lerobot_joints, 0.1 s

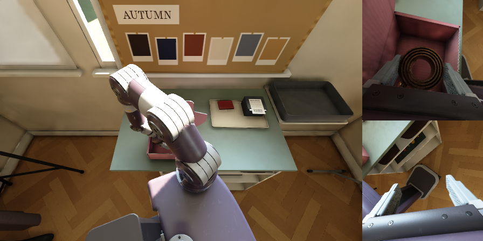R joints 20 1 11 134 37 45 89, 315 -180 1095, 9 42 -90, 67 -69 -26, 94. L joints 117 41 35 99 40 44 5, 49 431 885, 61 -22 -76, -34 -94 0, 86. Torso joints 772. Base. Head 70 57. Camera -36 68 1635, 19 52 -84, 94 -34 0
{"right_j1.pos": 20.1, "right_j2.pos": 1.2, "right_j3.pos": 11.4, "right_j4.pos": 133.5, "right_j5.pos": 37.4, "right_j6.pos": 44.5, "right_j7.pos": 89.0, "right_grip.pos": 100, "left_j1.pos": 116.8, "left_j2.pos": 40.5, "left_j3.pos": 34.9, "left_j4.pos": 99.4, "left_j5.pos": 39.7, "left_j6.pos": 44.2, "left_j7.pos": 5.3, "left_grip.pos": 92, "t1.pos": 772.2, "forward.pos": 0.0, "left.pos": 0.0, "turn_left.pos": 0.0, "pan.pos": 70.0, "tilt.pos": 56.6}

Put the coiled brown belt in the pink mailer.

{"right_j1.pos": 20.1, "right_j2.pos": 1.2, "right_j3.pos": 11.4, "right_j4.pos": 133.5, "right_j5.pos": 37.4, "right_j6.pos": 44.5, "right_j7.pos": 88.9, "right_grip.pos": 100, "left_j1.pos": 116.1, "left_j2.pos": 44.1, "left_j3.pos": 36.5, "left_j4.pos": 96.7, "left_j5.pos": 42.5, "left_j6.pos": 42.2, "left_j7.pos": 2.7, "left_grip.pos": 74, "t1.pos": 772.3, "forward.pos": 0.0, "left.pos": 0.0, "turn_left.pos": 0.0, "pan.pos": 69.9, "tilt.pos": 56.6}
